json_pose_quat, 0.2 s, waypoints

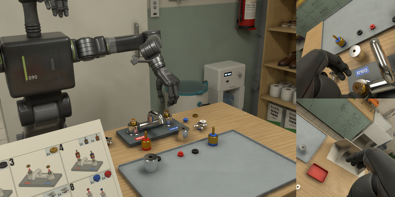R 435 39 1341, 0 0 -100, 100 0 0, 96, tips 15 -12 123, 21 106 124, 4 106 125, -13 107 122, -28 104 102. L 463 408 968, -1 0 -100, -97 -25 1, 31, tips 15 -24 124, 23 -70 126, 6 -70 126, -10 -40 66, -22 -40 59. Camera 1453 -177 1402, -84 43 -34, 46 88 -4
{"right": {"position": [0.435, 0.039, 1.341], "rotation": [0.003, 0.707, 0.707, 0.000], "gripper": 0.096, "thumb": [0.015, -0.012, 0.123], "index": [0.021, 0.106, 0.124], "middle": [0.004, 0.106, 0.125], "ring": [-0.013, 0.107, 0.122], "little": [-0.028, 0.104, 0.102]}, "left": {"position": [0.463, 0.408, 0.968], "rotation": [0.003, 0.791, -0.612, -0.002], "gripper": 0.031, "thumb": [0.015, -0.024, 0.124], "index": [0.023, -0.070, 0.126], "middle": [0.006, -0.070, 0.126], "ring": [-0.010, -0.040, 0.066], "little": [-0.022, -0.040, 0.059]}}

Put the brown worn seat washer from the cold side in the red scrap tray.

{"left": {"position": [0.463, 0.408, 0.952], "rotation": [0.001, 0.791, -0.612, -0.001], "gripper": 0.030, "thumb": [0.015, -0.023, 0.124], "index": [0.024, -0.070, 0.126], "ring": [-0.010, -0.040, 0.065], "little": [-0.021, -0.040, 0.059]}}
